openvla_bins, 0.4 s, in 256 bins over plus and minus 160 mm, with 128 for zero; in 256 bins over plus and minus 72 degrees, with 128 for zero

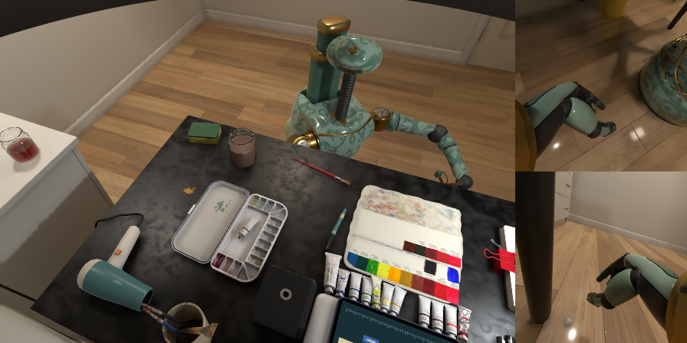R -137 182 1591, -45 74 50, -70 -64 31, 14, tips 13 21 104, 13 58 105, 5 37 62. L 689 116 1376, -24 -6 97, 36 -93 4, 17, tips 13 -19 104, 13 -60 106, 5 -36 63. Camera 1475, -2 -64 -77

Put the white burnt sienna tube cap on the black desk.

131 145 129 127 133 128 46 128 128 128 128 128 128 128 128 128 128 128 128 128 128 128 54 128 128 128 128 128 128 128 128 128
